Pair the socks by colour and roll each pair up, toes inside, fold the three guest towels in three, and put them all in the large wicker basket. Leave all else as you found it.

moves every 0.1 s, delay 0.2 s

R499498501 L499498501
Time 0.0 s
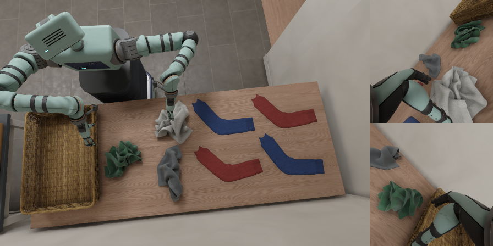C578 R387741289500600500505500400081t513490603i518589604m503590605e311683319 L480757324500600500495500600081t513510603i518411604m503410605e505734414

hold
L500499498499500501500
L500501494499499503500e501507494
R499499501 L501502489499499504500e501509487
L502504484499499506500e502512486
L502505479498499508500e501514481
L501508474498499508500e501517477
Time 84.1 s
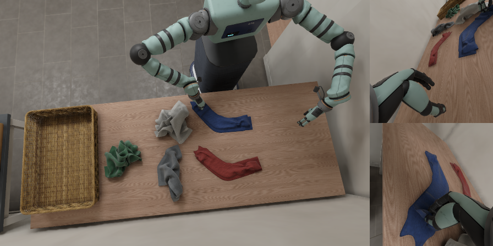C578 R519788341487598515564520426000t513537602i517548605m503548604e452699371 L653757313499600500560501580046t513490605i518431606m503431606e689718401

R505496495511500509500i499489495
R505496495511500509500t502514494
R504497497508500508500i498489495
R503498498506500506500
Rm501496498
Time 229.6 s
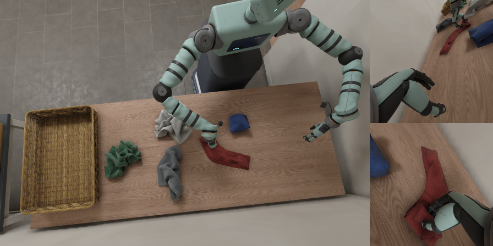C578 R534788287488595528537530412016t513525605i518553605m504554605e470721338 L659757294500600500561500580046t513490605i518431606m503431606e695718381

R501500499486500494500t500498500m500502500
R501500498488500495500t500497500i500503500m500503500
R502500497489500495500t500499500
R503499495490500496500t500498500i500502500m500502500
R503499494492500497500i500502500
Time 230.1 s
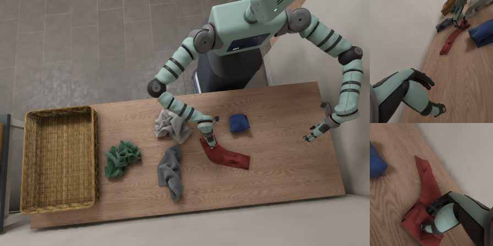C578 R535789286498600503539503408023t513521605i518557605m504557605e465725344 L659757294500600500561500580046t513490605i518431606m503431606e695718381

R503499493494500497500t500498500
R503499493496500498500
R503499493498500499500
R503499493t501500499
R503499494499500500500
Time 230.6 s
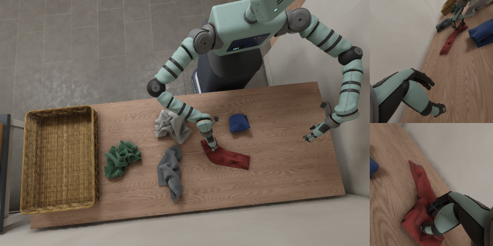C578 R537789281504600491539491408027t512519605i518559606m504558605e465728344 L659757294500600500561500580046t513490605i518431606m503431606e695718381

R502499496
hold
hold
R500498501
Rt500501501
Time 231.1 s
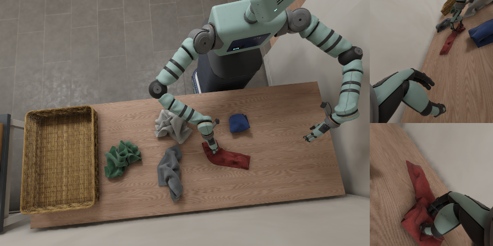C578 R538789278504599490539490408027t513519604i518559606m504558605e466728343 L659757294500600500561500580046t513490605i518431606m503431606e695718381

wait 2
R500498502496500498500t500501500
R499498502491500496500t500502500
R498498503487500495500
R498498504485500494500t500502500i500498500
R498498504485500494500i500499500m500499500e492517516
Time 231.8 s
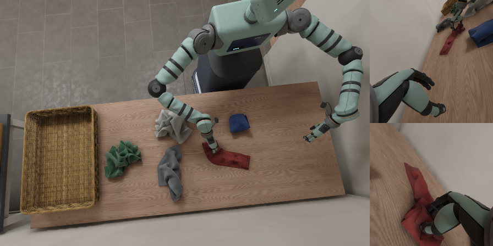C578 R538788279509597479538477410025t513521605i518559606m504558605e464732347 L659757294500600500561500580046t513490605i518431606m503431606e695718381

R499498504487500494500m499500500
R499499504491500496500i500499500m500499500
R499499503495500498500t500502500i500497500m500497500
R499499503t500503499i500497499m500499499
R499500503t500509498i500494498m500497499
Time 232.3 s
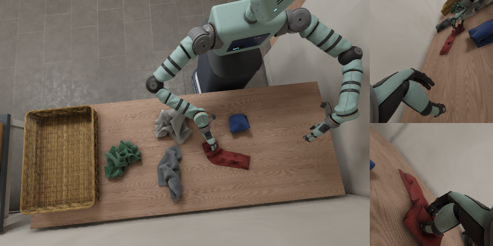C578 R538787280517590460535457417022t513522605i518557606m503557605e460739354 L659757294500600500561500580046t513490605i518431606m503431606e695718381

R499500503t500504500i500496500m500496500
R499500503
R499500503501500501500t500501501i500498501m500496501
R499500503502500501500t500502500i500496500m500496500
R499499502503500501500t500504499i500496499m500498499
